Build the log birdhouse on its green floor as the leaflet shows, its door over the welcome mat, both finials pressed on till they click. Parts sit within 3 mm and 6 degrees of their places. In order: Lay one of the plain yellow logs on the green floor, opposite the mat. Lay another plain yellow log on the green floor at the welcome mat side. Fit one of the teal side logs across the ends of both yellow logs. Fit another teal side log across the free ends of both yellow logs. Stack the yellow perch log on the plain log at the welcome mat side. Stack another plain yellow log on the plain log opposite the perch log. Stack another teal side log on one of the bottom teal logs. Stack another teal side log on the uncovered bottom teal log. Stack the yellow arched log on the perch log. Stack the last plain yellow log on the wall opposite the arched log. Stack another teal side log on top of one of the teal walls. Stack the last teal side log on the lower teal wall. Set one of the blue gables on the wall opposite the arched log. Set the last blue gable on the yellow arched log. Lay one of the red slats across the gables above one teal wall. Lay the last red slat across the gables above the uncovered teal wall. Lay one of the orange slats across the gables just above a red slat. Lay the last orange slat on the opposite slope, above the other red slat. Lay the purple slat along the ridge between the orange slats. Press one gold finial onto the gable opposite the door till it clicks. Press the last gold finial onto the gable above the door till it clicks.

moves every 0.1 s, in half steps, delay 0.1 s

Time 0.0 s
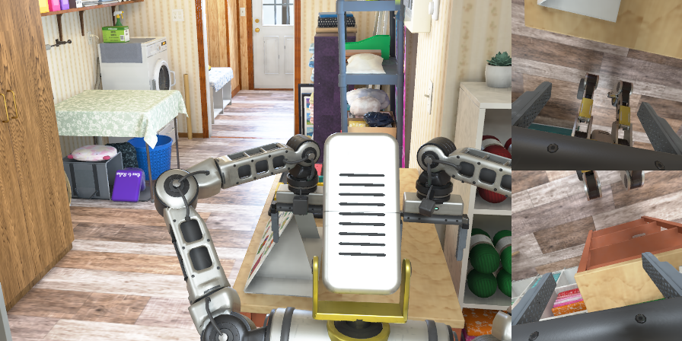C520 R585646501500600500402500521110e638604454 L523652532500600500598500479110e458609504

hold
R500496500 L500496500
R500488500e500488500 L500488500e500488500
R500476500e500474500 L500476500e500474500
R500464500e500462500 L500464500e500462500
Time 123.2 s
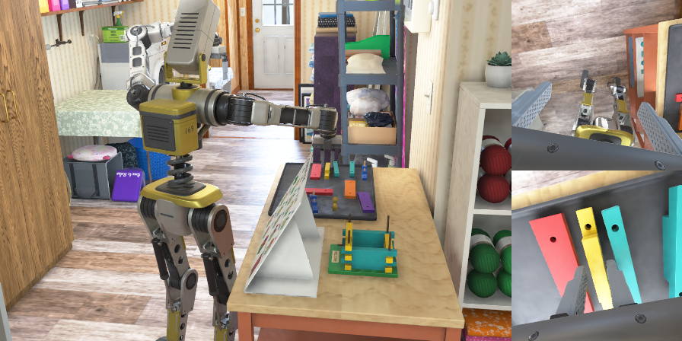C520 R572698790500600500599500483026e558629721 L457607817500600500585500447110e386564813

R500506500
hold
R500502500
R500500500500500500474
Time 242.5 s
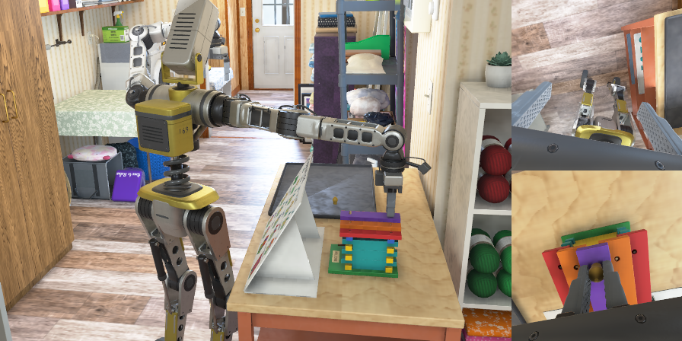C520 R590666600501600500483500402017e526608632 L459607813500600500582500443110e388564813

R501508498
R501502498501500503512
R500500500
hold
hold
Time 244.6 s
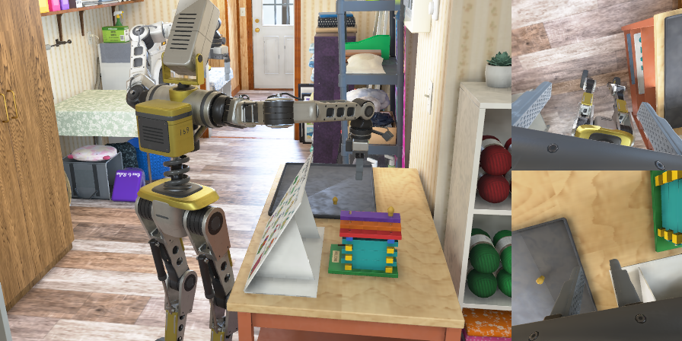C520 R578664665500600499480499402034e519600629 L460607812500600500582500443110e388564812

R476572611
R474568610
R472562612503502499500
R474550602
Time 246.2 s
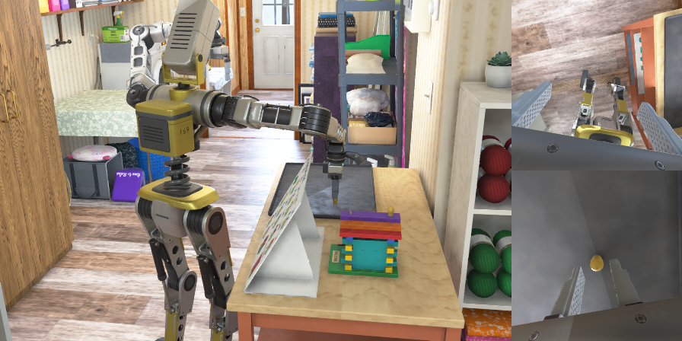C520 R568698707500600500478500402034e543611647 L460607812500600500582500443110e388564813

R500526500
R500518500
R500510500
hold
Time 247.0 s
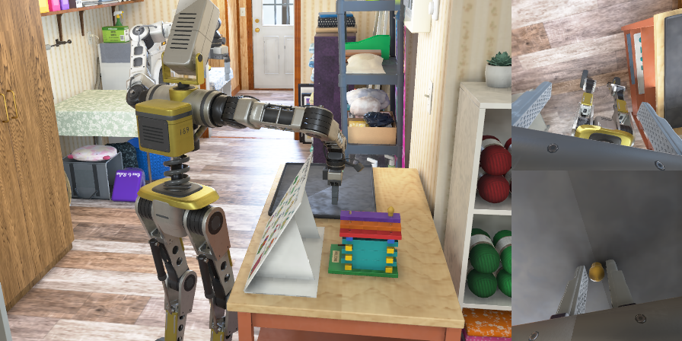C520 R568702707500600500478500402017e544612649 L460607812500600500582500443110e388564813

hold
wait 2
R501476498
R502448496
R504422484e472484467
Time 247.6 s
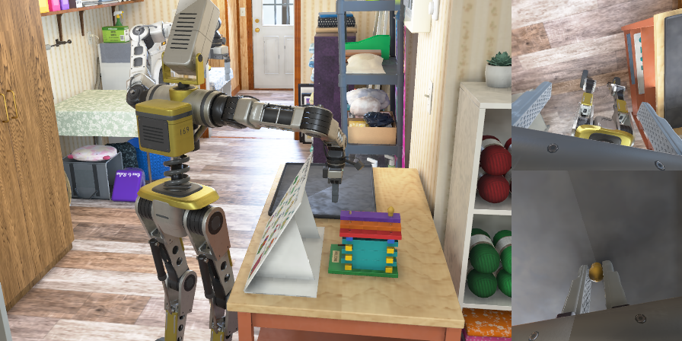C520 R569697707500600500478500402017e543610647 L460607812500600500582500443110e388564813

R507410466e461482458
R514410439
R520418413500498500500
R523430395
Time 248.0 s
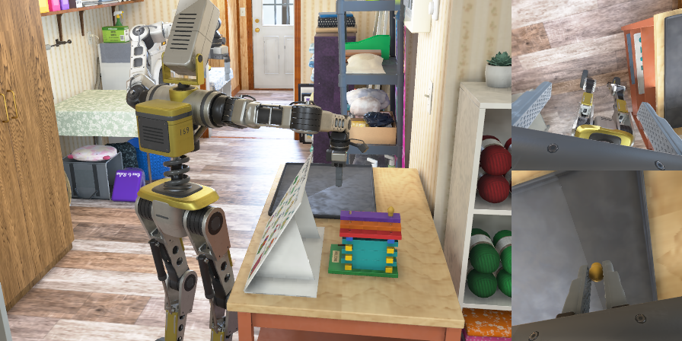C520 R572678695500600500479500402017e532605637 L460607812500600500582500443110e388564812

R526438388
R526440388e441484465
R522440388499498502500e447488472
R512442386e446492474
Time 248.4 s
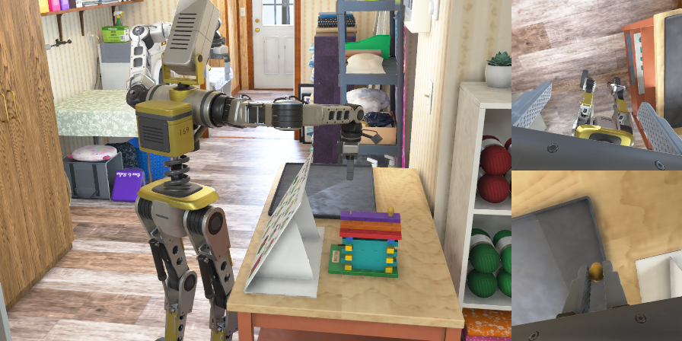C520 R577665671500600501480501402017e519601629 L460607812500600500582500443110e388564813

R505446383
R495460379
R487478374
R479490372498498499500e444498484
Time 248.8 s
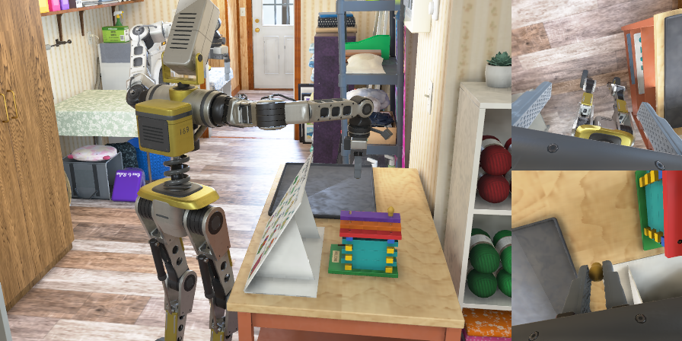C520 R576656645500600501480501402017e507598624 L460607812500600500582500443110e388564813

R472498374e448508485
R462500376e453508487
R458500381e454506490
R459500399
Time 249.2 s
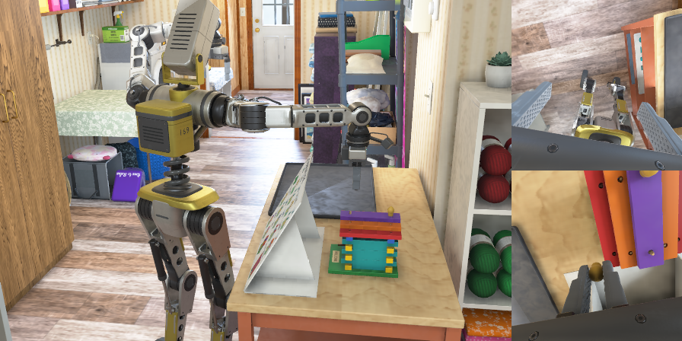C520 R569656619500600500481500402017e496600621 L460607812500600500582500443110e388564812

R464500418500498500500
R475500444
R484500465
R492500484
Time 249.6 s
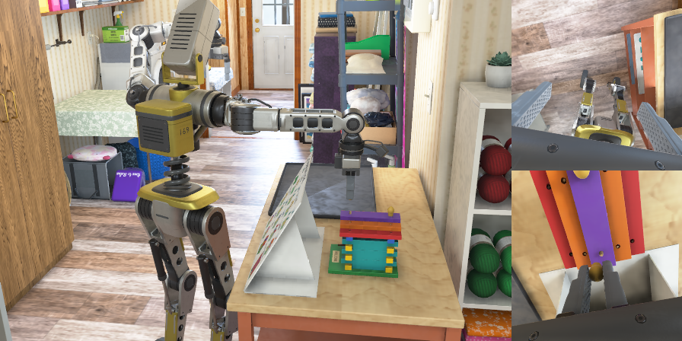C520 R563656605500600501482501402017e492600621 L460607812500600500582500443110e388564813

hold
hold
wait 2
R506514502
R508528501
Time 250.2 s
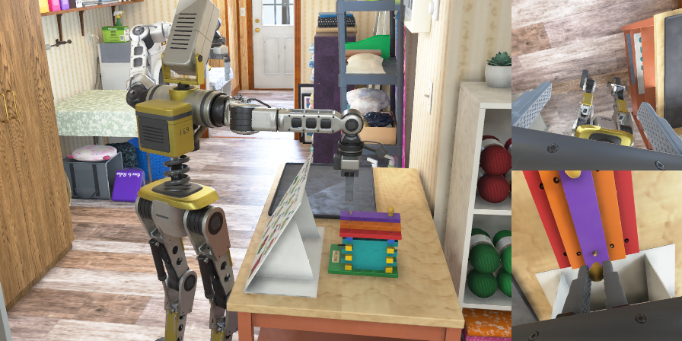C520 R563657605500600500482500402017e492601621 L460607812500600500582500443110e388564813

R507532499
R503528499
R500518500
R500512500
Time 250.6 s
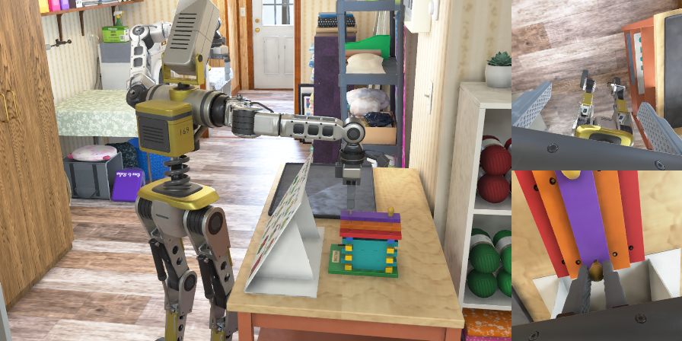C520 R564662605500600500482500402017e493603620 L460607812500600500582500443110e388564813

R500510500
R500514500
R500518500e501514498
R500520500
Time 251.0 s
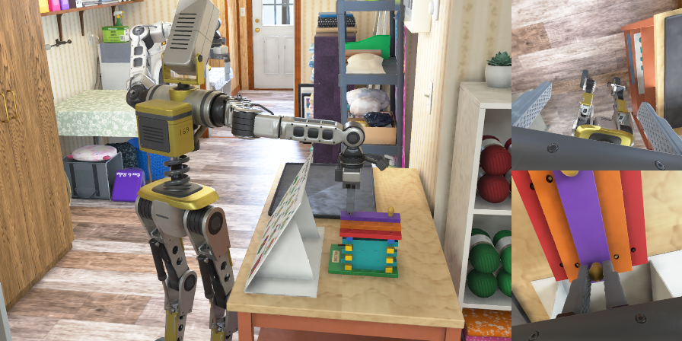C520 R564665605500600500482500402017e493605620 L460607812500600500582500443110e388564813

R500518500
R500522500
hold
hold
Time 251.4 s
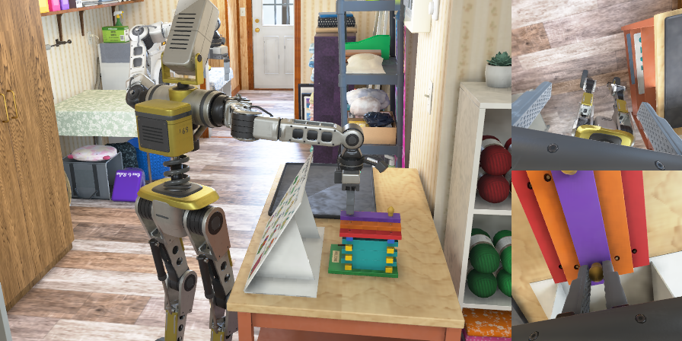C520 R563666605501600500482500402017e493605620 L459607813500600500582500443110e388564813

hold
R500510500
R500502500501500503512
R500500500
hold
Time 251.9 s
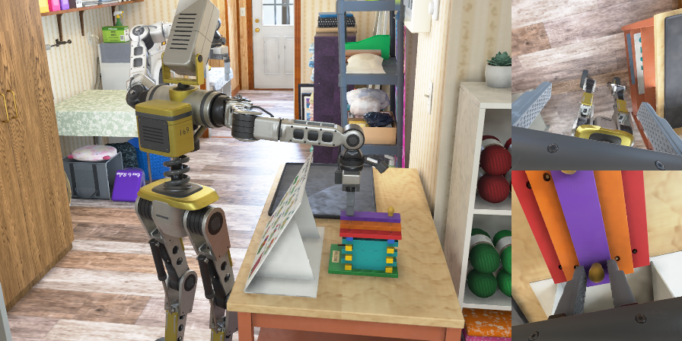C520 R564666605500600500482500402029e493605620 L460607812500600500582500443110e388564812

hold
R500496500
R501484498
R501466503
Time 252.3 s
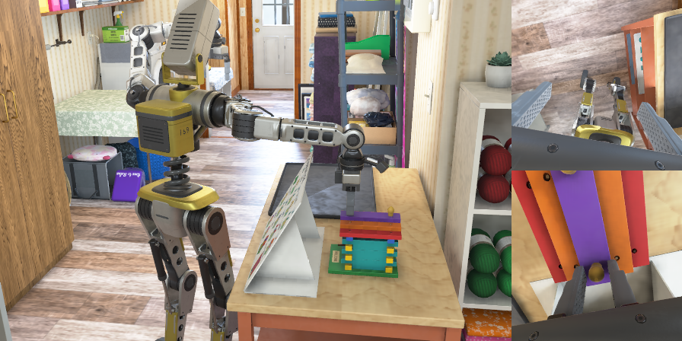C520 R564665605500600500482500402029e493604620 L460607812500600500582500443110e388564812

R498436514
R499414530e491466505
R495420559
R496440585500500500540
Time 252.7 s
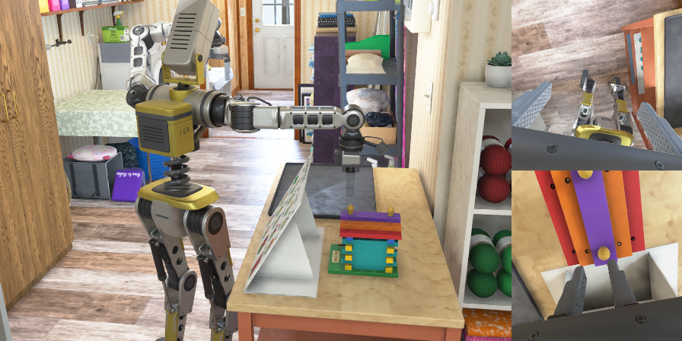C520 R563649612500600500482500402029e492598621 L460607812500600500582500443110e388564813

R495456602500500500540
R494466605500500500540
R495474597502500501540
R495480582502500501539e509492504
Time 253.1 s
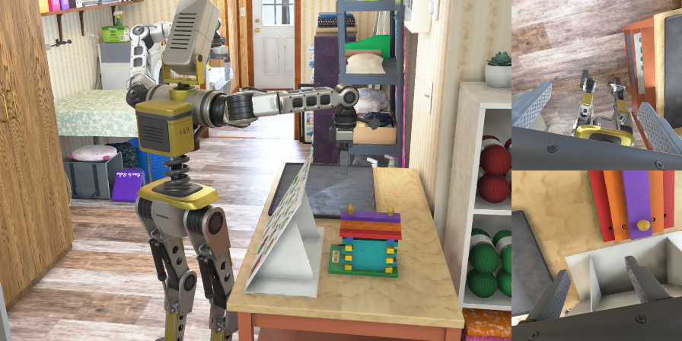C520 R562641633500600500482500402100e491592623 L460607812500600500582500443110e388564813

R497486561
R499492540
R501496520
hold
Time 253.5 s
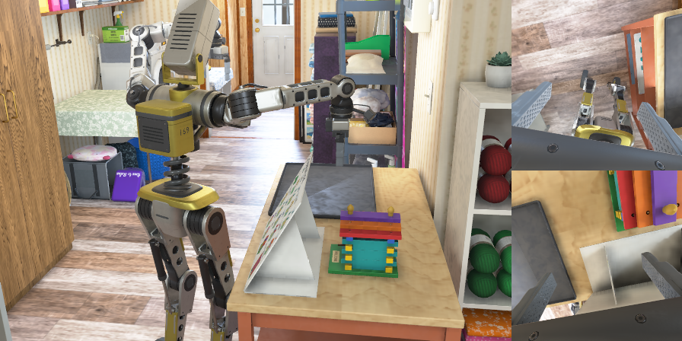C520 R561639642500600500482500402110e492591623 L460607812500600500582500443110e388564812

R499500502
hold
R500500500
hold
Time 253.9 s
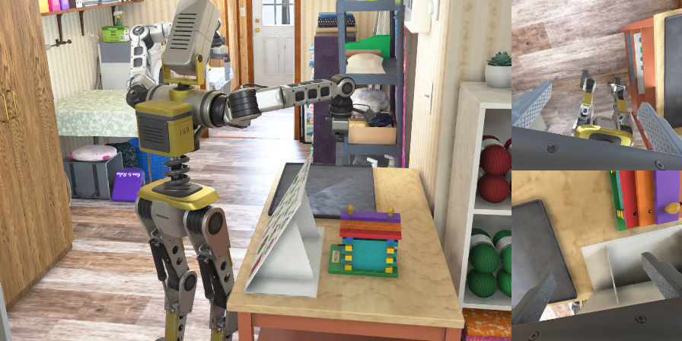C520 R561639642500600500482500402110e492591623 L460607812500600500582500443110e388564812

hold
hold
hold
hold
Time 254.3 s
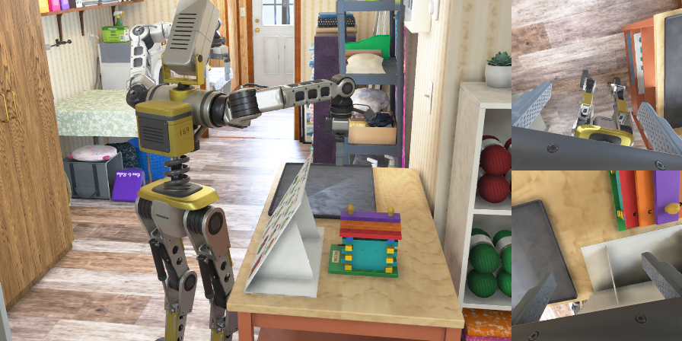C520 R561639642500600500482500402110e492591623 L460607812500600500582500443110e388564812

done
